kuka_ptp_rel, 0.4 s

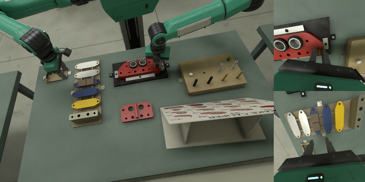R joints 126 85 -119 128 -84 93 -41, 409 -419 953, 0 0 -100, 99 -12 0, 41. L joints 94 25 -102 118 -92 79 -113, 446 33 861, 0 0 -100, 43 90 0, 17. Torso joints 560. Base. Camera 918 -126 1541, -46 2 -89, 25 96 -11

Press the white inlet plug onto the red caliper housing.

R: PTP_REL {A1 -0.02, A2 0.04, A3 -0.01, A4 -0.04, A5 -0.02, A6 -0.02, A7 -0.07}
L: PTP_REL {A1 0.25, A2 -0.04, A3 0.24, A4 0.00, A5 0.37, A6 0.21, A7 -0.01}
L: GRIP(26.0)
